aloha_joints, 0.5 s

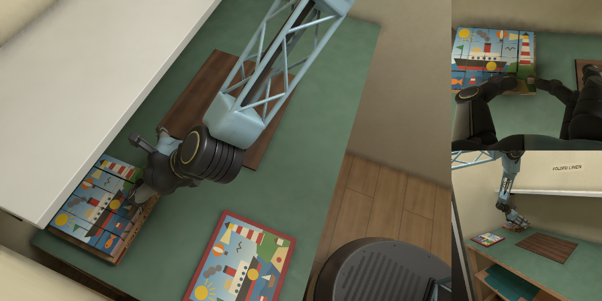R joints 12 68 46 104 48 -44 20, 827 268 83, 64 9 -77, 16 -99 2, 32, tips 0 -29 158, 30 111 167, 0 26 160, -30 110 168. Torso joints 620. Camera 482 459 738, 29 -45 -84, -83 -56 1
[0.207, 1.193, 0.802, 1.814, 0.843, -0.775, 0.350, 0.21, 0.000, -0.029, 0.158, 0.030, 0.111, 0.167, 0.000, 0.026, 0.160, -0.030, 0.110, 0.168, 0.620]

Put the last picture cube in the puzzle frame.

[0.192, 1.240, 0.786, 1.781, 0.806, -0.778, 0.366, 0.11, 0.000, -0.028, 0.157, 0.030, 0.111, 0.167, 0.000, 0.023, 0.160, -0.030, 0.110, 0.168, 0.620]
